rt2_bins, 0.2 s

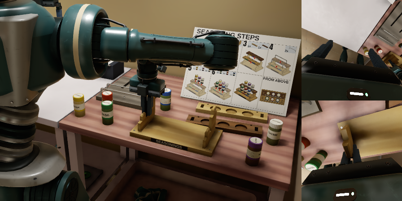R 298 -317 888, 1 0 -100, -26 -97 0, 9. L 482 112 1120, 0 0 -100, 0 -100 0, 110. Base. Camera -719 -487 1446, 88 14 -45, 16 -99 2

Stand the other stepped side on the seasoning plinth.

0 127 127 122 128 128 128 255 128 128 128 128 128 128 0 128 128 128
